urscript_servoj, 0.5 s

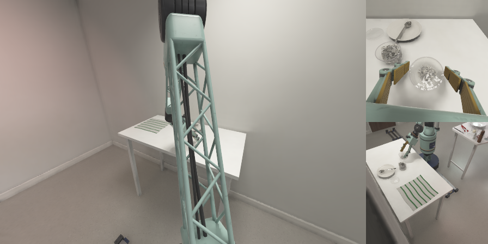R joints 49 25 123 -84 29 -51, 397 -665 972, -9 -64 -77, -98 19 -4, 123. Torso joints 8. Base. Camera 25 129 1474, 45 -80 -39, -87 -49 0
servoj([0.8471, 0.4336, 2.1521, -1.4671, 0.5128, -0.8919])
rq_move(77)
set_torso([0.008])
set_base([0.000, 0.000, 0.0000])

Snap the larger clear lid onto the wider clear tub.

servoj([0.8473, 0.4339, 2.1512, -1.4639, 0.5130, -0.8953])
rq_move(37)
set_base([0.000, 0.000, -0.0001])
